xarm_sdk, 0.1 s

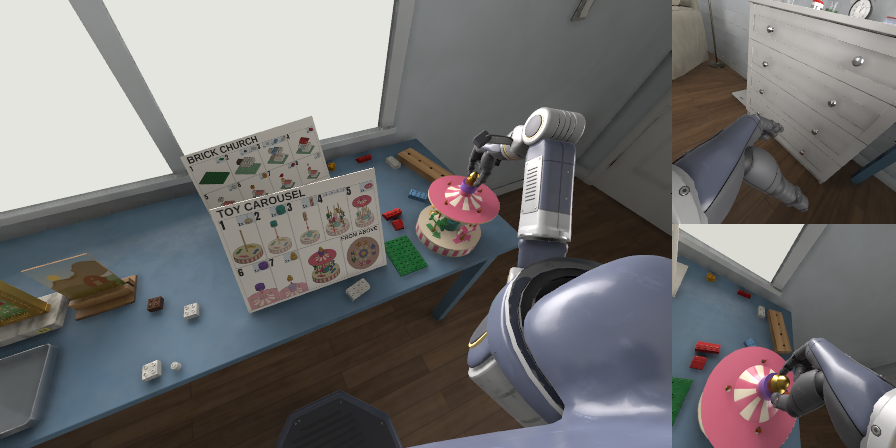R 476 -577 1004, 1 0 -100, 94 -35 1, 17, tips 13 23 125, 15 65 125, 6 45 69, -10 41 63, -21 40 56. L 45 438 629, 37 67 -64, 87 -49 0, 96, tips 15 12 123, 21 -106 124, 4 -106 125, -13 -107 122, -28 -104 102. Base. Head -22 50. Camera 103 -30 1464, 60 -24 -77, -37 -93 0
right.set_servo_cartesian([476.0, -577.2, 1004.2, 179.5, -0.5, 69.4])
right.set_gripper_position(150)
right.move_thumb(13.0, 23.0, 124.9)
right.move_index(15.5, 65.0, 125.1)
right.move_middle(6.4, 44.7, 69.1)
right.move_ring(-9.7, 41.4, 62.5)
right.move_little(-21.1, 40.3, 56.1)
left.set_servo_cartesian([45.4, 437.6, 629.2, 180.0, -49.9, 60.7])
left.set_gripper_position(850)
left.move_thumb(15.0, 12.0, 123.1)
left.move_index(21.1, -105.7, 124.2)
left.move_middle(4.0, -106.2, 125.3)
left.move_ring(-12.6, -106.9, 121.5)
left.move_little(-28.2, -104.4, 102.2)
base.move(0.0, 0.0, 0.0)
head.move(-21.7, 50.1)

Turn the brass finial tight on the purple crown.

right.set_servo_cartesian([476.4, -576.5, 1004.3, 179.5, -0.5, 69.3])
right.set_gripper_position(176)
right.move_thumb(7.0, 22.0, 124.9)
right.move_index(21.5, 67.1, 125.1)
right.move_middle(6.4, 44.7, 68.3)
right.move_ring(-9.8, 41.3, 62.7)
right.move_little(-21.5, 40.3, 55.3)
left.set_servo_cartesian([45.4, 437.8, 629.0, 179.9, -49.9, 60.8])
base.move(0.0, -0.1, 0.0)
